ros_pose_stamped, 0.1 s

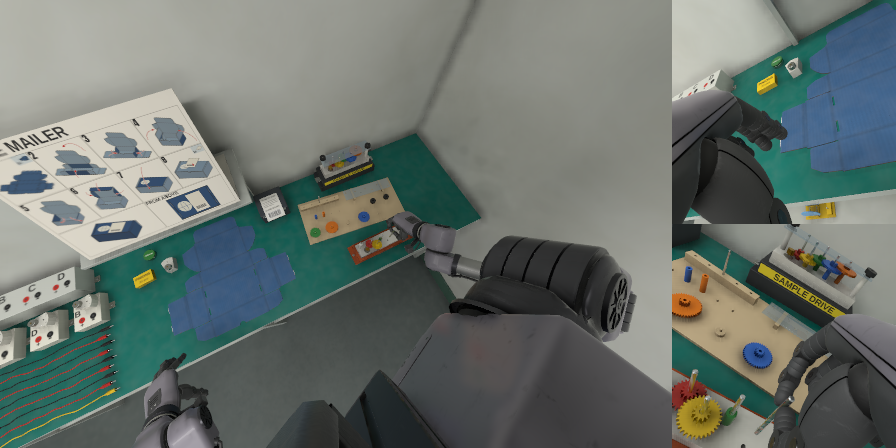R 225 -394 925, 8 12 -99, 92 -39 3, 0, tips 15 38 108, 21 52 110, 5 44 63, -12 43 55, -28 39 51. L 381 348 1005, 0 0 -100, -100 0 0, 96, tips 15 12 123, 26 -105 124, 5 -106 125, -16 -106 122, -40 -102 103. Base. Camera 197 -41 1729, 24 -27 -93, -74 -67 0
right_pose: {position: {x: 0.2247, y: -0.3938, z: 0.9251}, orientation: {x: -0.832, y: -0.550, z: -0.069, w: 0.028}}
right_gripper: {position: 0.0000}
right_thumb: {thumb_x: 0.0152, thumb_y: 0.0377, thumb_z: 0.1081}
right_index: {index_x: 0.0213, index_y: 0.0520, index_z: 0.1096}
right_middle: {middle_x: 0.0050, middle_y: 0.0445, middle_z: 0.0629}
right_ring: {ring_x: -0.0118, ring_y: 0.0431, ring_z: 0.0552}
right_little: {little_x: -0.0276, little_y: 0.0394, little_z: 0.0511}
left_pose: {position: {x: 0.3808, y: 0.3476, z: 1.0053}, orientation: {x: -0.707, y: 0.707, z: 0.000, w: 0.000}}
left_gripper: {position: 0.0960}
left_thumb: {thumb_x: 0.0150, thumb_y: 0.0120, thumb_z: 0.1231}
left_index: {index_x: 0.0259, index_y: -0.1054, index_z: 0.1244}
left_middle: {middle_x: 0.0050, middle_y: -0.1062, middle_z: 0.1253}
left_ring: {ring_x: -0.0161, ring_y: -0.1063, ring_z: 0.1217}
left_little: {little_x: -0.0397, little_y: -0.1020, little_z: 0.1032}
base: {forward: 0.0000, left: 0.0000, turn_left: 0.000}

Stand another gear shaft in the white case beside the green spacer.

right_pose: {position: {x: 0.2240, y: -0.3930, z: 0.9041}, orientation: {x: -0.832, y: -0.550, z: -0.069, w: 0.030}}
right_thumb: {thumb_x: 0.0165, thumb_y: 0.0422, thumb_z: 0.1063}
right_index: {index_x: 0.0214, index_y: 0.0477, index_z: 0.1073}
right_middle: {middle_x: 0.0050, middle_y: 0.0445, middle_z: 0.0628}
right_ring: {ring_x: -0.0116, ring_y: 0.0423, ring_z: 0.0558}
right_little: {little_x: -0.0274, little_y: 0.0395, little_z: 0.0511}
left_pose: {position: {x: 0.3810, y: 0.3475, z: 1.0053}, orientation: {x: -0.707, y: 0.707, z: 0.000, w: 0.000}}
